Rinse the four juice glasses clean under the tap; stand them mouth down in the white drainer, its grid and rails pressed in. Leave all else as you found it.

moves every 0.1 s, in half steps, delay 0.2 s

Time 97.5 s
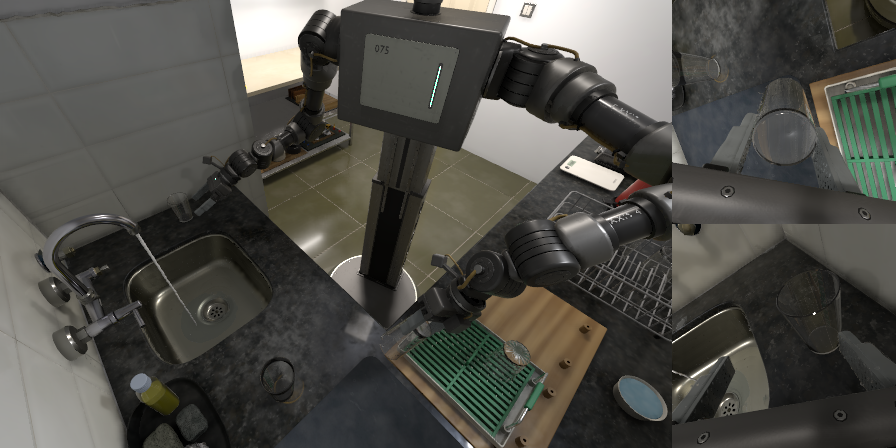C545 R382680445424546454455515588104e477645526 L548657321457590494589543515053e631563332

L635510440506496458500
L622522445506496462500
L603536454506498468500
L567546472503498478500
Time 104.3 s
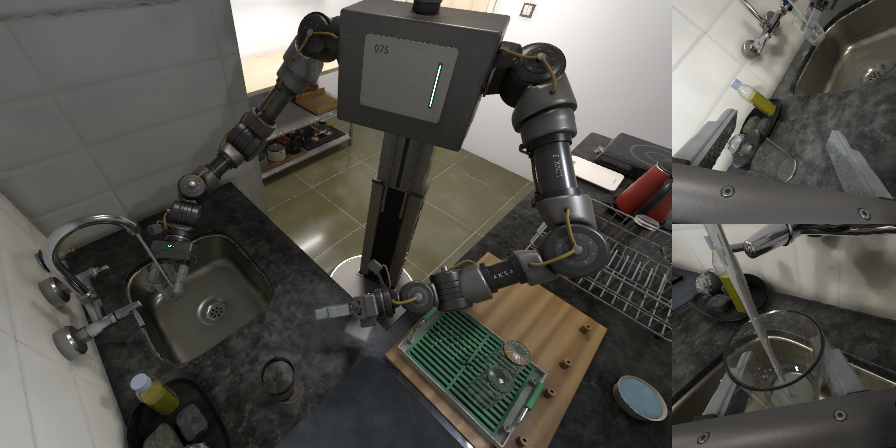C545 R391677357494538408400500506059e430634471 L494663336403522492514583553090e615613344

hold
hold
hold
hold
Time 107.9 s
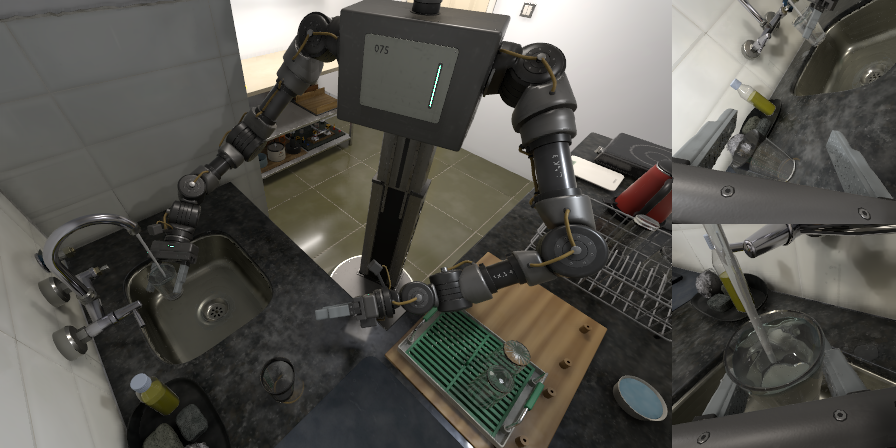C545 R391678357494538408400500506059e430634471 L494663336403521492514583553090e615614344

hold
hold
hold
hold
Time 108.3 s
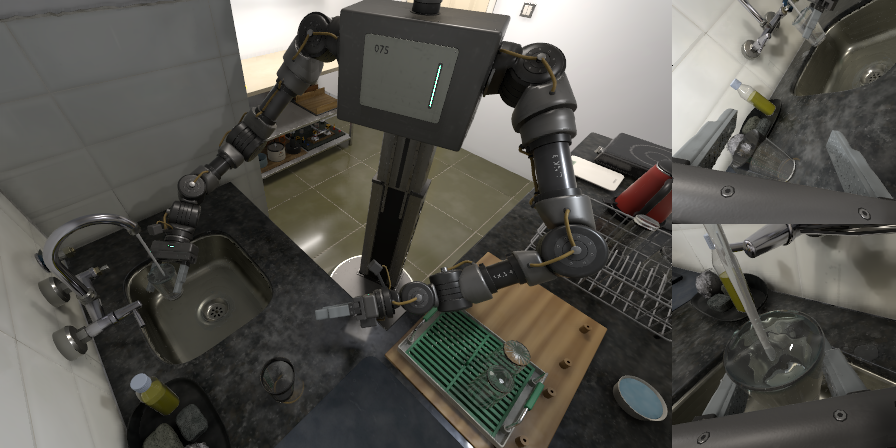C545 R391678357494538408400500506059e430634471 L494663336403521492514583553090e615614344

hold
hold
hold
hold
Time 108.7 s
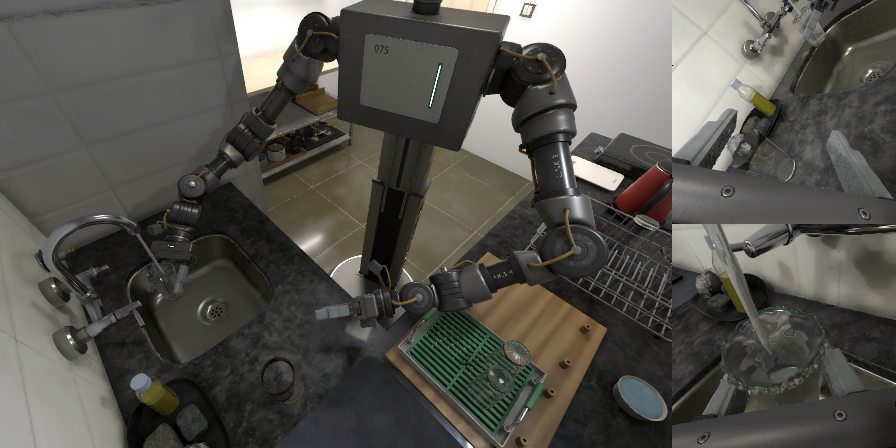C545 R391678357494538408400500506059e430634471 L494663336403521492514583553090e615614344

hold
hold
R503498513499502488500
R506498528498504474500
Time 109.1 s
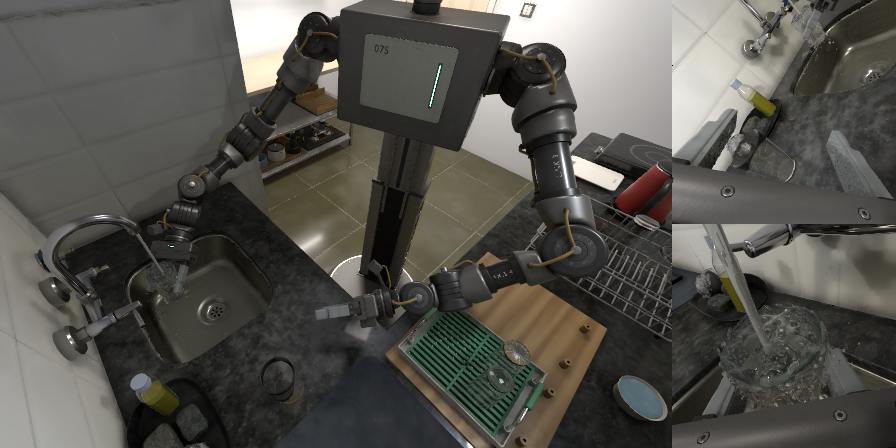C545 R391678357494538408400500506059e430634471 L494663336403521492514583553090e615614344

R511498547499508456500
R514496557497512440500
R514496552497516427500
R514496537498516421500
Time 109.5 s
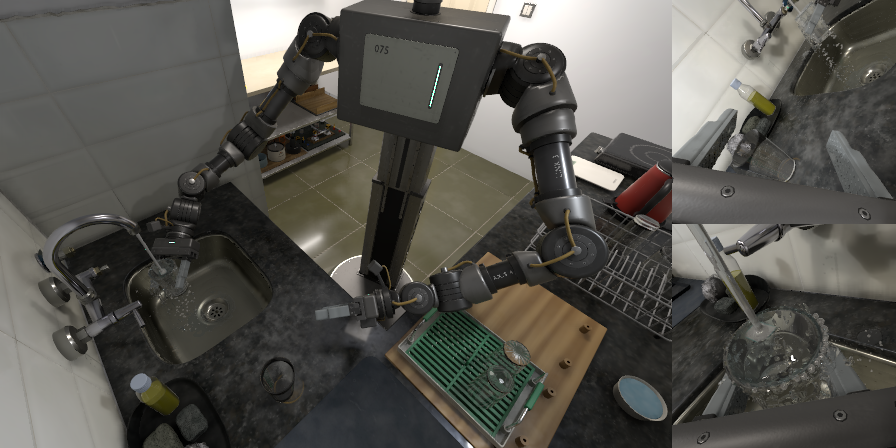C545 R393678363499538408403521510059e431635477 L494663336403521492514583553090e615614344

R510496520499518420500
R509498508500518417500
R507498502500518417500e504502469
R507496502501518419500
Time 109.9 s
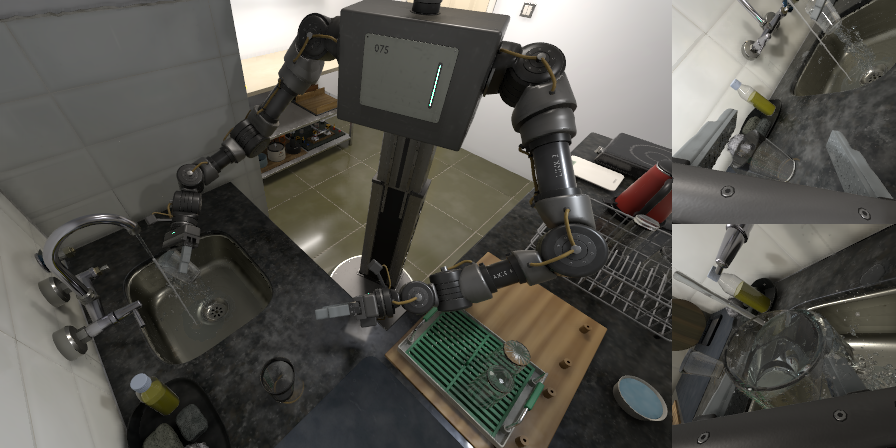C545 R395677370506535407425563519059e431636478 L494663336403521492514583553090e615614344

R507496502501518419500
R505496504501518419500
R505496504501518419500
R505496504501518419500
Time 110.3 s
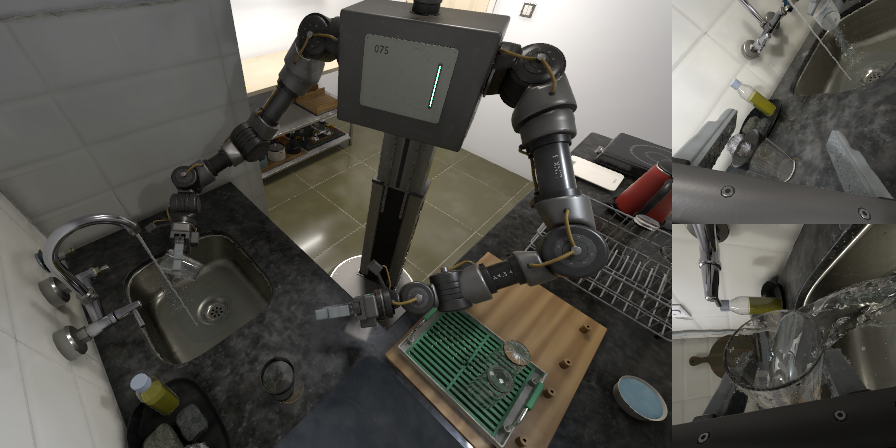C545 R396677370513529405473593525059e432636473 L494663336403521492514583553090e615614344

R505496504501518419500
R502494503499518423500
R502496503499514440500
R502498503501510459500
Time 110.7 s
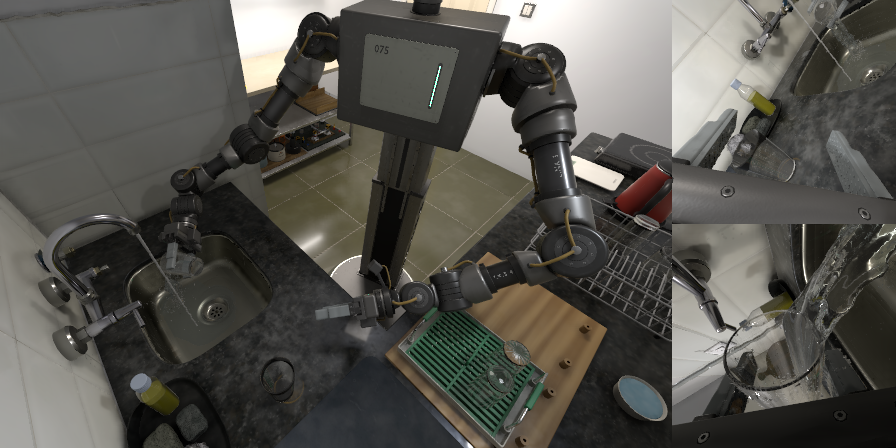C545 R397676371515520403536590524059e433635468 L494663336403521492514583553090e615614344

R501498502501506479500
hold
hold
hold
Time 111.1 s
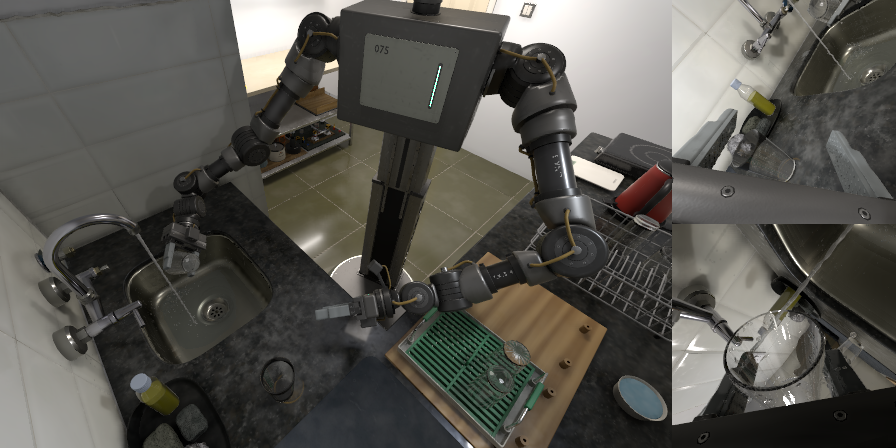C545 R397676371514517402559578522059e434636468 L494663336403521492514583553090e615614344

hold
hold
hold
hold
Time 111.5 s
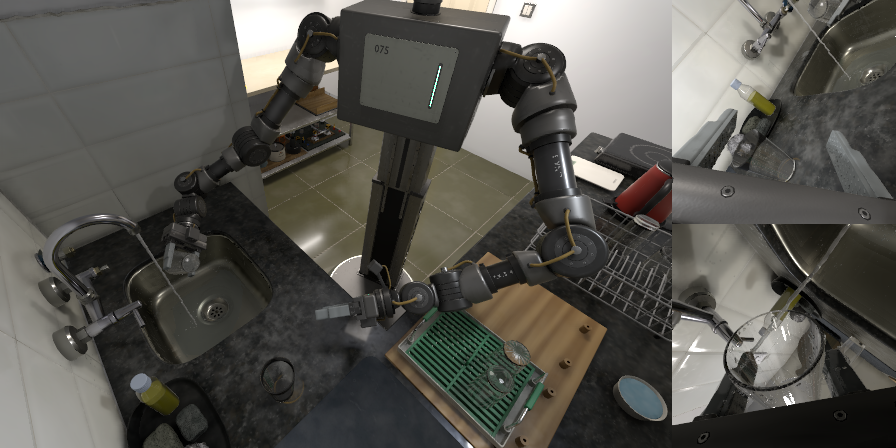C545 R397676371514517402559578521059e434636468 L494663336403521492514583553090e615614344

hold
R518500497502496503500
R540500490503490508500e525516496
R576500477507484512500e545530496
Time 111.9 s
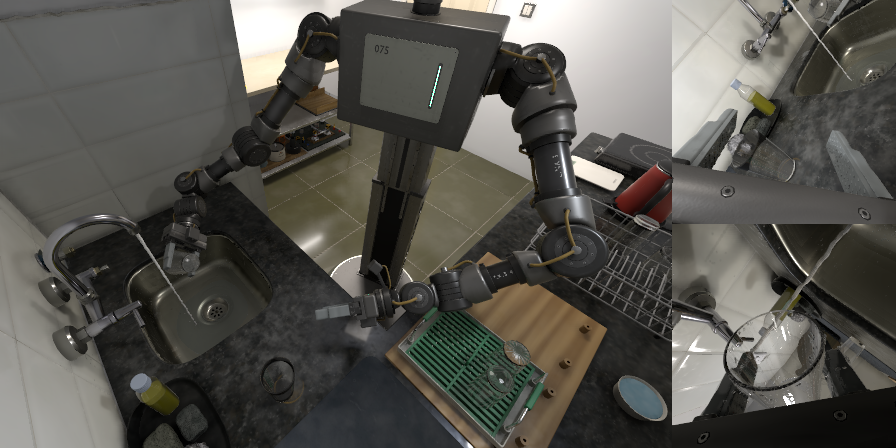C545 R397676371514517402559578521059e434636468 L494663336403521492514583553090e615614344

R604500465511478517500e555534496
R626498457512474519500e558532491
R631496450512472519500e553524480
R630494443511472517500e546516468
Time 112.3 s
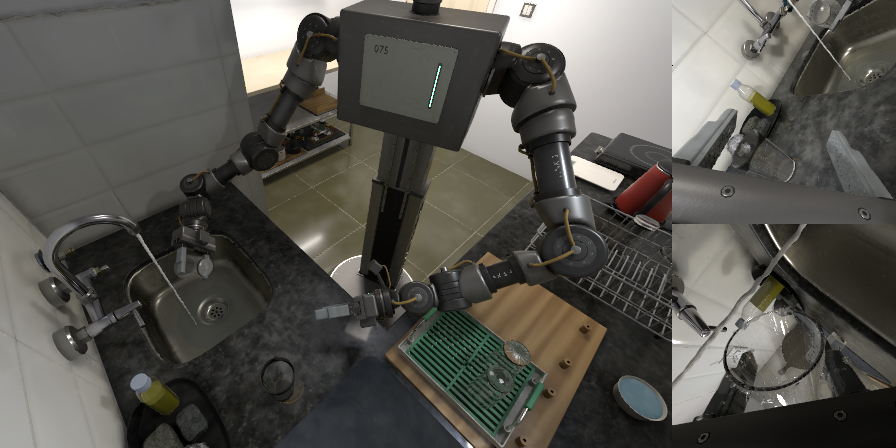C545 R410676367522523405550581531059e442641467 L494663336403522492514583553090e615614344

R625492437509474516500e540510457
R623490431507476512500e537502446
R618488427506476508500e532496440
R616488424505476506500e528488431
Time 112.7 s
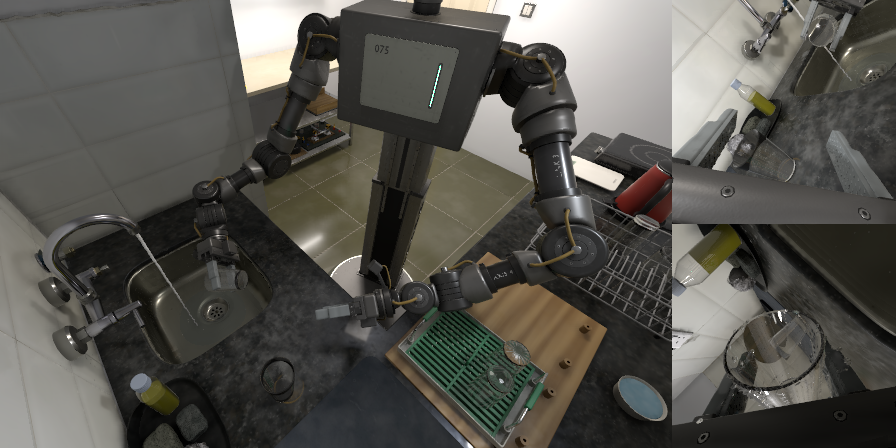C545 R438675354536534413531583546059e453645459 L494663336403521492514583553090e615614344

R613486421504478505500e527482424
R609486422502480503500e529476423
R607484426502482503500
R598482448501486502500
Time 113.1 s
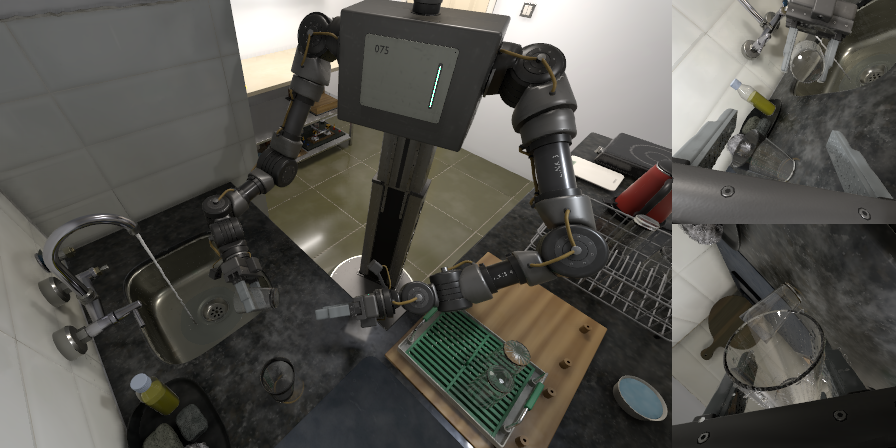C545 R459673341547538420521583552059e457643448 L494663336403521492514583553090e615614344

R587482469501492502500
R574484491500496500500
R562484503
R548488506
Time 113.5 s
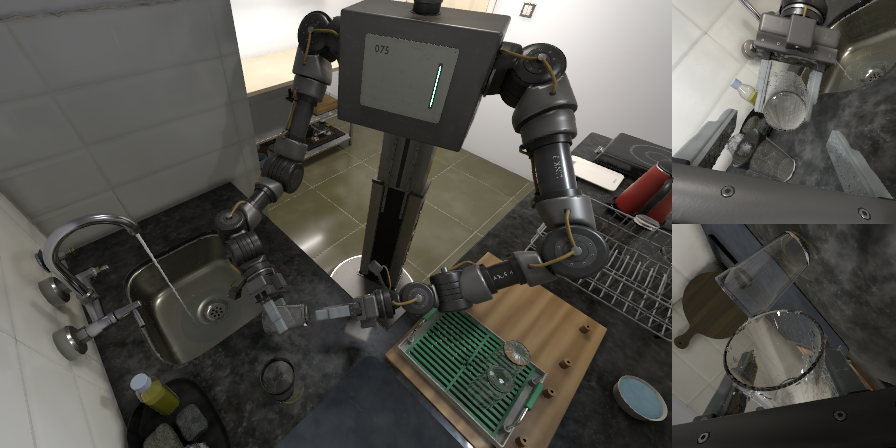C545 R480670329554540426514582555059e466641438 L494663336403521492514583553090e615614344

R538488504 L500498500500500500460
R522494503 L500500500500500500460
R511496502 L500500500500500500460
hold
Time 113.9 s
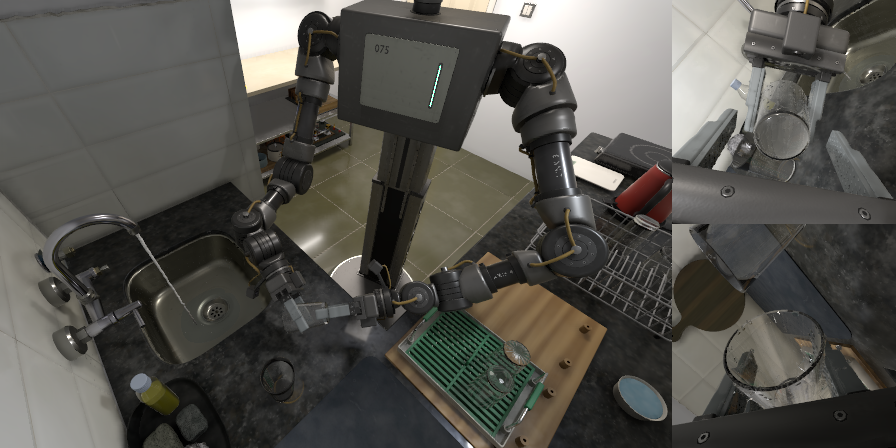C545 R489668330554540426514582555059e471643439 L494663336403521492514583553090e615614344

L500498500500500500460
L500498500500500500460
L501500502500500500490
L501502502500500500490
